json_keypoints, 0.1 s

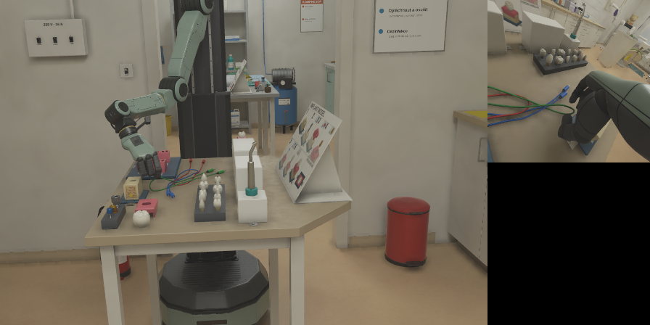R 631 -163 50, -9 15 -98, 85 53 1, 16, tips 22 31 128, 23 81 130, 8 52 89, -13 48 80. Base. Camera 2306 93 550, -96 4 -26, 5 100 -3
{"arm": {"points": [641.5, -181.0, 168.3, 615.5, -172.3, 50.0, 646.4, -153.1, 50.2], "thumb": [21.9, 31.4, 128.4], "index": [23.0, 81.3, 130.2], "middle": [8.1, 52.4, 89.3], "ring": [-13.4, 48.2, 79.6]}, "base": [0.0, 0.0, 0.000]}

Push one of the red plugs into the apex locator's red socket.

{"arm": {"points": [637.5, -178.8, 178.1, 610.9, -171.3, 59.9, 641.7, -150.6, 60.1], "thumb": [22.0, 31.2, 128.4], "index": [22.9, 81.9, 130.2], "middle": [8.2, 52.6, 89.1], "ring": [-13.4, 48.6, 79.8]}}
